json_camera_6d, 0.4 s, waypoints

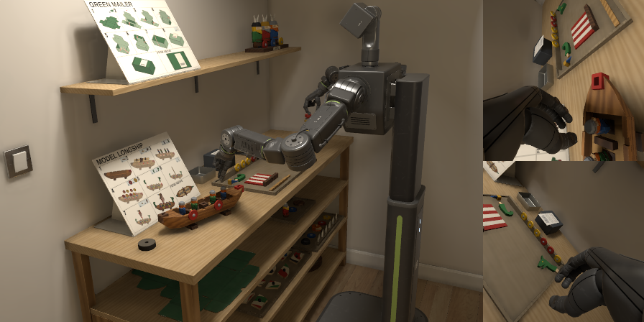R 341 -234 2261, 4 95 30, -97 -4 25, 18, tips 12 24 105, 20 54 105, 5 55 105, -8 34 55, -18 33 50. L -76 59 1781, -31 93 19, 5 22 -97, 13, tips 13 -26 105, 20 -52 105, 5 -53 105, -8 -34 56, -18 -33 50. Base. Camera 1574, -4 -95 -30
{"right": {"position": [0.341, -0.234, 2.261], "rotation": [-0.252, 0.303, -0.919, -0.967, -0.036, 0.253], "gripper": 0.018, "thumb": [0.012, 0.024, 0.105], "index": [0.020, 0.054, 0.105], "middle": [0.005, 0.055, 0.105], "ring": [-0.008, 0.034, 0.055], "little": [-0.018, 0.033, 0.050]}, "left": {"position": [-0.076, 0.059, 1.781], "rotation": [0.948, 0.297, 0.114, 0.049, 0.219, -0.974], "gripper": 0.013, "thumb": [0.013, -0.026, 0.105], "index": [0.020, -0.052, 0.105], "middle": [0.005, -0.053, 0.105], "ring": [-0.008, -0.034, 0.056], "little": [-0.018, -0.033, 0.050]}, "base": [0.000, 0.000, 0.000]}

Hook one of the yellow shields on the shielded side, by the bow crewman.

{"right": {"position": [0.341, -0.234, 2.261], "rotation": [-0.252, 0.302, -0.919, -0.967, -0.037, 0.252], "gripper": 0.018, "thumb": [0.012, 0.024, 0.105], "index": [0.020, 0.055, 0.106], "middle": [0.005, 0.054, 0.105], "ring": [-0.008, 0.034, 0.055], "little": [-0.018, 0.033, 0.050]}, "left": {"position": [-0.067, 0.033, 1.842], "rotation": [0.646, 0.659, -0.384, -0.487, -0.032, -0.873], "gripper": 0.014, "thumb": [0.013, -0.026, 0.105], "index": [0.020, -0.052, 0.105], "middle": [0.005, -0.053, 0.105], "ring": [-0.009, -0.034, 0.055], "little": [-0.018, -0.033, 0.049]}, "base": [0.000, 0.000, 0.000]}
